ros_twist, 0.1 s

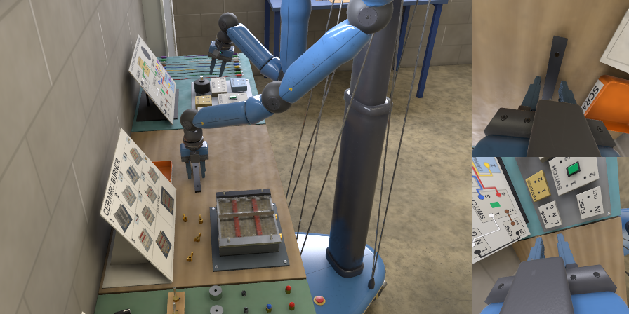R 272 -487 1051, 18 -24 -95, -87 41 -26, 29. L 483 -125 839, 0 0 -100, 97 -23 0, 38. Base. Camera 825 1231 1841, -29 -78 -56, -93 36 -2

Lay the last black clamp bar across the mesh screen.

right_twist: {linear: {x: 0.000, y: 0.000, z: 0.000}, angular: {x: 0.00, y: 0.00, z: 0.00}}
right_gripper: {position: 0.029}
left_twist: {linear: {x: -0.003, y: -0.002, z: -0.015}, angular: {x: 0.00, y: 0.00, z: 0.00}}
left_gripper: {position: 0.038}
cmd_vel: {linear: {x: 0.000, y: 0.000}, angular: {z: 0.00}}
